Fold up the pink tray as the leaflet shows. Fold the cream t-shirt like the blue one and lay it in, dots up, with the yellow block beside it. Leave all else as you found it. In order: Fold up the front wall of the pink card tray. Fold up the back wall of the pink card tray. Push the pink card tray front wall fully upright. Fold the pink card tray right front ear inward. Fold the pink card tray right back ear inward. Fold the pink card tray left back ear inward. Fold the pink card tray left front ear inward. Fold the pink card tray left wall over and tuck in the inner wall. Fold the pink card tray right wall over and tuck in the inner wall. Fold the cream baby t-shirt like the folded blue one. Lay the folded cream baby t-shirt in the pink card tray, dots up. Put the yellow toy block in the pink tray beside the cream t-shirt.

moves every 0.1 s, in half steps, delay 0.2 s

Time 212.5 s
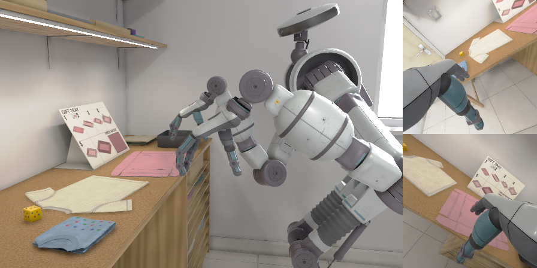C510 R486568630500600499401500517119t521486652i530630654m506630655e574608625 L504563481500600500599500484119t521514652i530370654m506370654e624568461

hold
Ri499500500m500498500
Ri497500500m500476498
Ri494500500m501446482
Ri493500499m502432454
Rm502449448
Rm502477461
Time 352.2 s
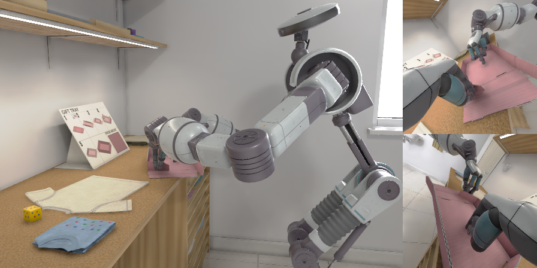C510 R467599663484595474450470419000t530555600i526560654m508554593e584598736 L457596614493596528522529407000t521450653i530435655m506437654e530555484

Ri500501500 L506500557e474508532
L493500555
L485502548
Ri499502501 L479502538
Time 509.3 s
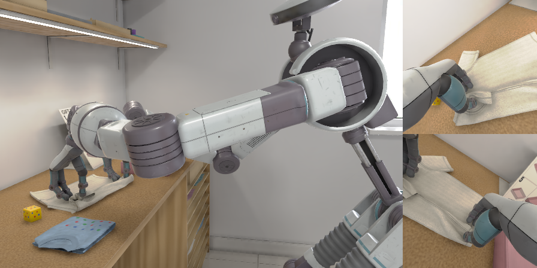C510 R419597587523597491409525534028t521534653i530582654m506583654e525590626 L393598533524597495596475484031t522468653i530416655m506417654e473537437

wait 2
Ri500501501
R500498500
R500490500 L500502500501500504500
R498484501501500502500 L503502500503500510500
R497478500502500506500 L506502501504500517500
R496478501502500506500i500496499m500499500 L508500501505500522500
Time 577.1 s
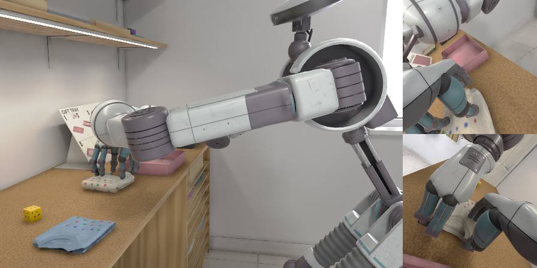C510 R404594595497600492468491406066t521515653i530601654m506601654e518567645 L427597587499600494471494404065t521485653i530399654m506399655e467537466

R500518500 L500516500
L500510500
R501504502 L500506500
hold
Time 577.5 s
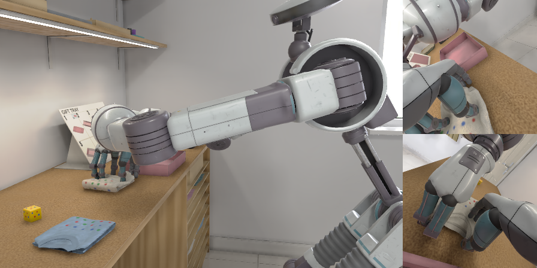C510 R404598595497600492468491406066t521515653i530601654m506601654e518569644 L427600587499600494471494404066t521485653i530399654m506399655e467539466

Ri500500501 Lt501500500
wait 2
R498504501497500500500 L500504500498500501500
R498504501496500501500t500503500i500498500m500497500 Lt501498500i500502500m500503500
R499504498t500506500i500496500m500498500 L499504498497500500500t501496500i500503500m500502500
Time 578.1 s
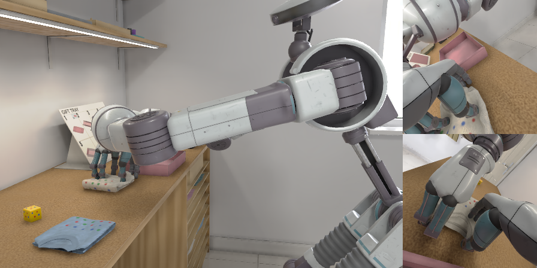C510 R404597595497600492468491406066t521515653i530601655m506601654e519569644 L427600587498600494471494404066t521485653i530399654m506399655e467539466

R498506494498500501500t501515499i500491499m500495500 L496502495t500499500i500501500m500501500
R496506493t501525497i500485498m500493499 L498502494t500496500i500503500m500503500
R496506493497500500500t502527495i500483497m500490498 L498502494500498500500t500495500i500503500
R496504493496500501500t501521495i500485497m500490498 L498502494t501500500i500501500m500501500
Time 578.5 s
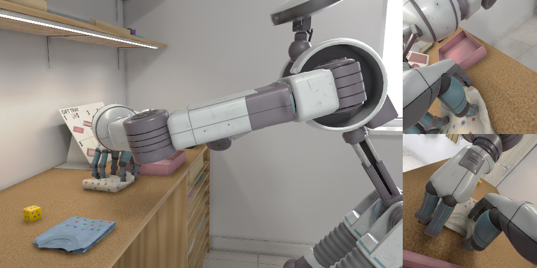C510 R404597595496599490468489406060t522518653i530598655m506599654e519569644 L427600586498600492471492405062t521484653i530401654m506401655e467538467

R498502494t500510498i500489498m500491499 L498502494498500501500t501498500i500503500m500503500
R499502496498500501500t499500501i500496500 L499502496t500496500i500505500m500505500
R497500497498500501500t499495503i500499501m500497501 L498502494t500496500i500505500
R496502495497500500500t499493502i500501501m500498501 L498502494497500500500t500496500i500505500m500505500
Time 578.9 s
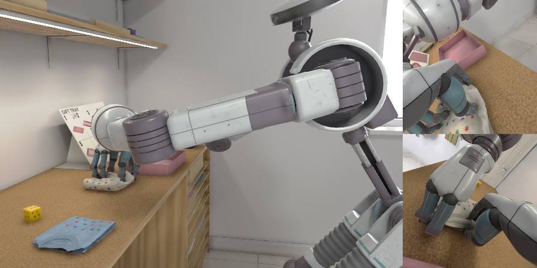C510 R404598593496599487468487406019t523545649i530581652m506588653e519570643 L427600585498600491472491404057t521480653i530403654m506403655e467538466

R498502494497500500500 L496502495t500496500i500505500m500505500
R498502494497500503500t500495501i500503501 L497502497m500505500
R498502494497500503500t500494502i500503502m500500501 L498502494498500501500t500497500i500505500m500505500
R498502494496500501500t500498501i500504501m500501500 L498502494t500497500i500505500m500505500
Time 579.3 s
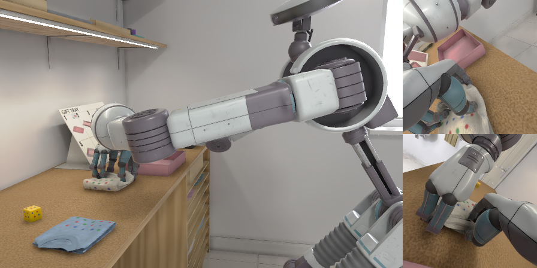C510 R403598592495599485468485406023t522538651i530580653m506584653e519571643 L427600584497599490472489405044t521475653i530410655m506410655e467537466

R498502494496500501500t500506499i500498500m500499500 L498502494496500501500t500497500m500505500
R498504494496500501500t501516497i500492498m500496499 L498502494t500497500i500505500m500505500
R498504494494500502500t502523493i500487496m500493498 L496502495496500501500t500495500i500505500m500506500
R498502494494500502500t502519494i500488496m500493498 L496502493496500501500t500497500i500505500
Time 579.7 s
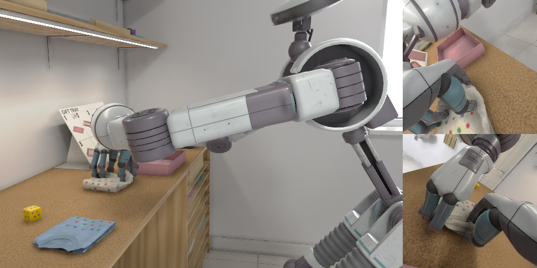C510 R403598591494598483469482407027t522535652i530582654m506584654e519571642 L426600583497599488472488405036t521471653i530415655m506415655e467537466

R497502497494500502500t501514495i500490497m500494498 L498502494496500501500t500495501i500505500m500505500
R497502497493500504500 L498502494496500501500i500505500e497486503
R497502497494502502500m500496500 L497502497496500501500t500497501
R499502498496500501500t501512496i499490498 Lt500495500
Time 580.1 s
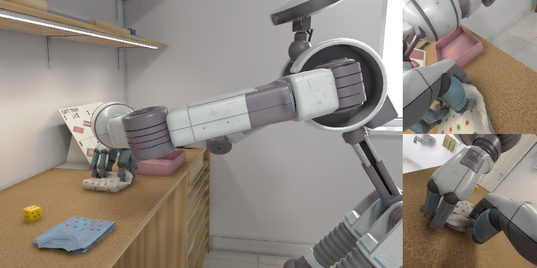C510 R403598590493597479469478408005t523550649i530575652m506578652e520573642 L426600581496599485472485405026t521467653i530420655m506421655e466536466

Rm500496500 L499504498498500501500t501490497i500506498m500505498
R499504498500500500500 L499502498t502482495i500511497m500508498
Rt501510497 Lt502485495
Rt500507498i500493498 Lt501492498i500505499m500504499
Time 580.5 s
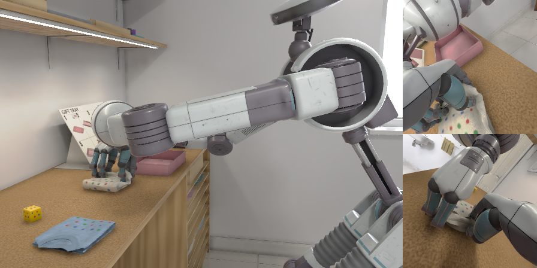C510 R402598589492597475469474408004t523550650i529574653m506575653e520574641 L426601581495598483472482406015t521460653i530426654m506425654e466534466

Rt500505499i500495499m500499500 Lt500497500i500502500
Rt500502500i500496499 Lt500499500i500501500m500501500
Rt500501501i500498500m500500501 Lt500499500
Rt500499501i500499500 Lt500500501i500501500
Rt500498501m500500501 Lt500501500i499500500
Ri500499500 Lt500501500
Rt499498501i501500500 Lm500501500
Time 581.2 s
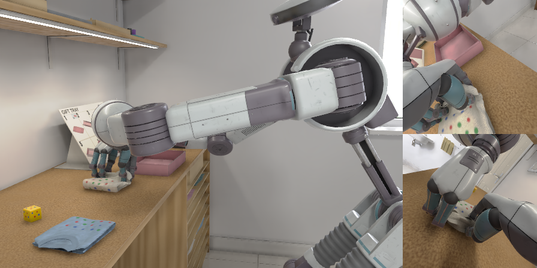C510 R402598589492597476469474409007t522547652i529574654m506576654e520574641 L426600581495598483472482406008t522457653i530428654m506428654e466534467

hold
Rt500499501
Rt500499500 Li501500500
Rt500503499i499498500m500499500 Lt500497500i501502500m500502500
Rt501512496i499492498m500496498 Lt501488497i500508498m501505499
Rt502522492i499486495m501492497 Lt502478493i499515495m501508497
Rt503525490i500484494m501491497 Lt503473490i499517493m501509496
Rt503524490i500484494m501492497 Li499517493m500509496
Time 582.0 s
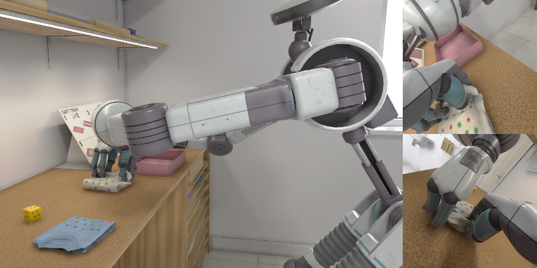C510 R402598589492597475469474409005t522547652i530573654m505574654e520574641 L426600581495598483472482406005t522456652i530430654m506430654e466534467

hold
Lt503474490i500517493
Ri499483494 Lm501509496
Rt503523490m500493497
Lt503473489i499518493
Rt503524490m500492497
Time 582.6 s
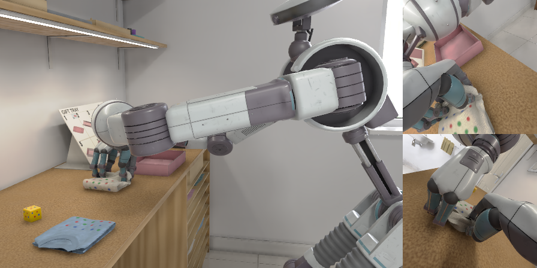C510 R402598589492597475469474409002t522549652i530572654m506572653e520574641 L426600581495598483472482406003t522455652i529431654m506431654e466534466

hold
R500500500 L500500500
R499494498i499483493 L499494498m500510496
R499486498 L497484497
R497478497 L497476497
R497472497 L499470496
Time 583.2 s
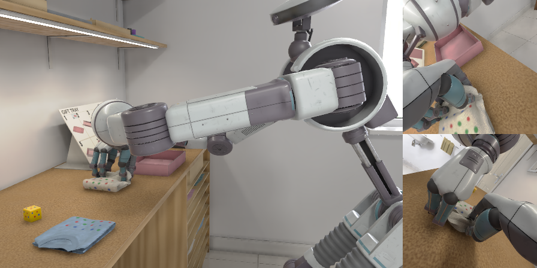C510 R402597589492597475469474409002t522549652i530572654m506571653e520574641 L426600581495598483472482406003t521455652i528431654m506432654e466533466

R499468496 L499470496t504472489i501518493
R499468496 L499470496
R496470495 L497472497
R497474497 L497474497i499518492
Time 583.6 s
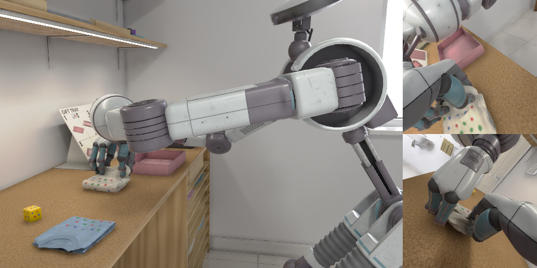C510 R402590588492597476469474408001t522550652i530572654m506571653e519571642 L425593579495598483472482406002t522455653i530432654m506433654e465531465

R497480497 L499478498m501510496
R499488498 L500486497
R499494498 L500494500
L500500500
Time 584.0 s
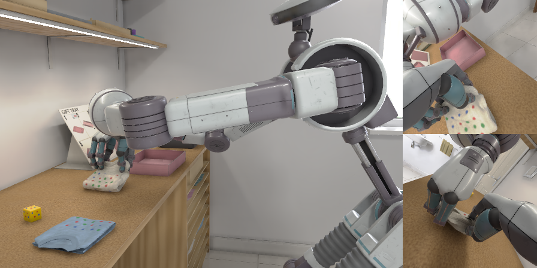C510 R402586587492597476469474409001t522550652i530572654m506571653e517570642 L425588579495598483472482406002t522455653i531432654m506433654e465529464

Li498518492
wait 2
R499486496 L498486494t503471488
R497474490 L497472490e497480490
R494464487 L496462485e497474487
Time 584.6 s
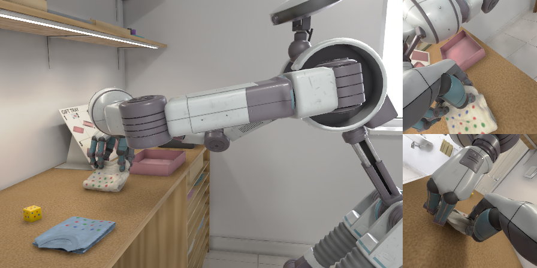C510 R402586587492597476469474409001t522550652i530572654m506571653e517569642 L425588579495598483472482406002t522455653i531432654m506433655e465528464

R494464484 L496462483e497478490
R493456485 L492456484e498478488
R494456484 L493456485e498478488
R493454485 L494452487
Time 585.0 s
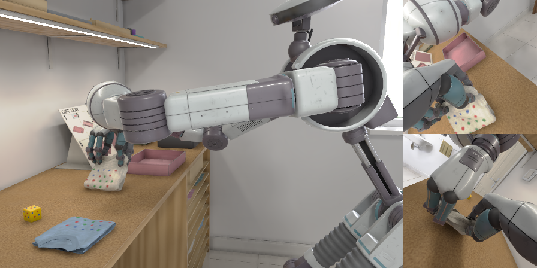C510 R401578584492597476469474408001t522550652i530572654m506571653e514566641 L424580576495598483472482406002t522455653i531432654m506433655e465523461

R496454485 L498452488
R498452491e488474505 L501450492
R502452496 L503452497
R504450502500498500500 L506450501499498498500
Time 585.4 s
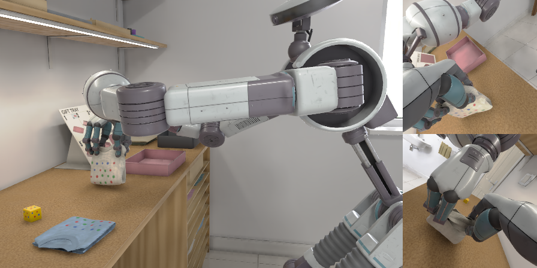C510 R400569582492597476469474408001t522550652i530572654m506570653e512563640 L423572573495598483472482406002t522455653i531432654m506433655e464520459

R507452502 L509452505
R507454505 L509452508500498500500e498470501
R508454506499498498500 L510454510
R512456511 L511458514500498500500
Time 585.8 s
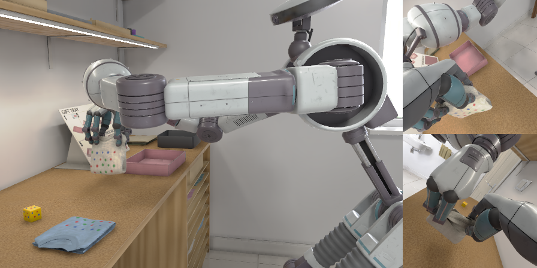C510 R401559582492597476470475408001t522550652i530572654m506570653e510558641 L424561573496598483473482405002t522455653i531432654m506433655e464515459

R514464517500498500500 L516466520
R517472524 L520474528500498500500
R518478529500498500500 L522482533500496500500
R522486533500496500500 L525490537
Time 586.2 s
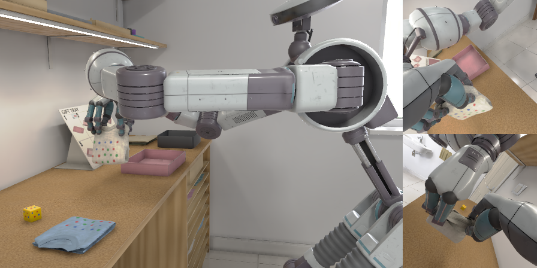C510 R403551584492597476471475408001t522550652i530572654m506570653e509555643 L427553576496598483474482405002t522455653i531432654m506433655e464510461

R525494537 L526496541500498500500e499492524
R526498541500496500500 L527498542500498500500e499490527
R527498542 L528498544500496500500e499492530
R528498544499496498500 L527498542e499494530
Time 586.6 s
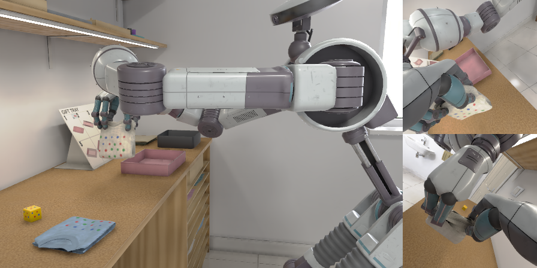C510 R407547591492597476472475407001t522550652i530572654m506570653e512554648 L431550584496598483476482405002t522455653i531432654m506433655e463508466

R527500542499496498500 L528500544500498500500
R526500541 L528500544500496500500
R527498542500496500500 L528498544
R527496542 L527498542501498502500
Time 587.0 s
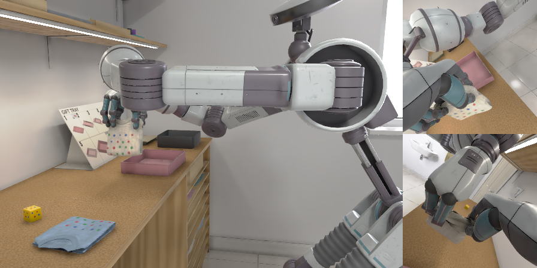C510 R414547600493597475475474407001t522550652i530572654m506570653e518555654 L438550594497598482478482404002t522455653i531432654m506433655e463507474

R527498542502496499500 L527500542501498502500
R527500542 L528500544500496500500e503490532
R526500541500496500500 L528500544
R527498542 L528498544500496500500
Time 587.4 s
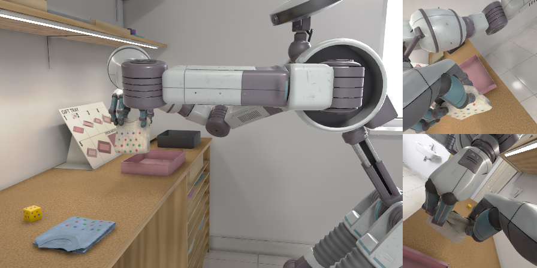C510 R419547610494597475477474406001t522550652i530572654m506570653e523555659 L444549603497598483480482404002t522455653i531432654m506433655e463506482

R526498541499496498500 L527500542
R525498539 L525498539500498500500
R524500535502496499500 L522498536500496500500
R521500532e519492520 L521498535
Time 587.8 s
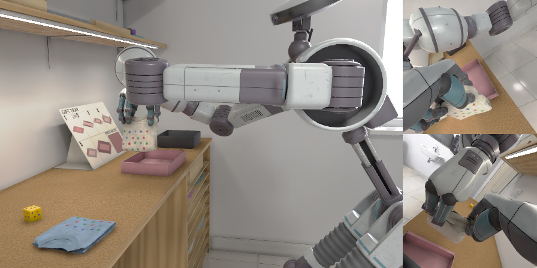C510 R424547617494597475479474406001t522550652i530572654m506570653e526555662 L449549612497598482482482403002t522455653i531432654m506433655e463505487

R518498529500498500500 L518498529
R511498517 L512500518e503492513
hold
R499500498
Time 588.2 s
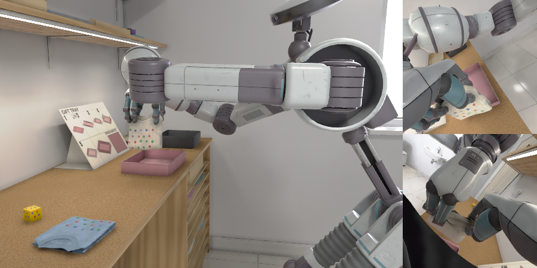C510 R429546625495597475481474405001t522550652i530572654m506570653e531554667 L453549619498598482484482403002t522455653i531432654m506433655e464504494

hold
hold
hold
hold
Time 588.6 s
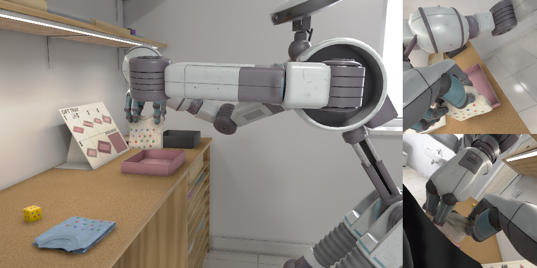C510 R429547625495597475481474405001t522550652i530572654m506570653e531554667 L453549620498598482484482403002t522455653i531432654m506433655e464504494

hold
hold
hold
hold
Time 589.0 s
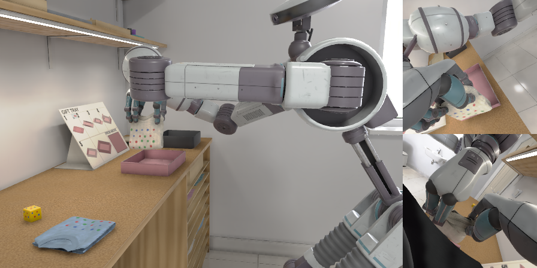C510 R429546625495597475481474405001t522550652i530572654m506570653e531554667 L453549620498598482484482403002t522455653i531432654m506433655e464504494

hold
hold
hold
R502506506 L502506506
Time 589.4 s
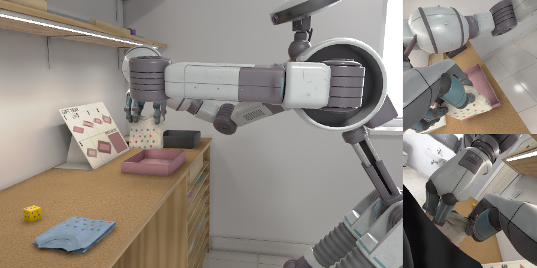C510 R429546625495597475481474405001t522550652i530572654m506570653e531554667 L453549620498598482484482403002t522455653i531432654m506433655e464504494

R503512513 L503512513
R504516520 L505518519
R505520522 L507518521
R507524521 L505522519
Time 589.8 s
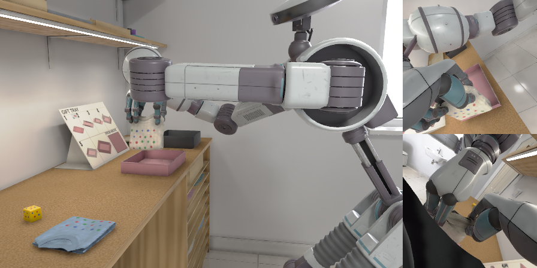C510 R430548626495597475481474405001t522550652i530572654m506570653e532555667 L454550621498598482484482403002t522455653i531432654m506433655e465504495

R505526519 L504524517
R503526513 L503528513
R502528509 L503530510
R501532504 L501532504
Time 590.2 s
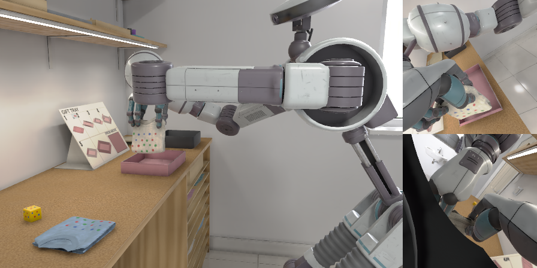C510 R431552631495597474481474405001t522550652i530572654m506570653e534556668 L455555625498598482484482403002t522455653i531432654m506433655e465507499

R501534502 L500532503e500512497
R500534500 L500534500
R501532502 L500532500
R501532502 L501532502
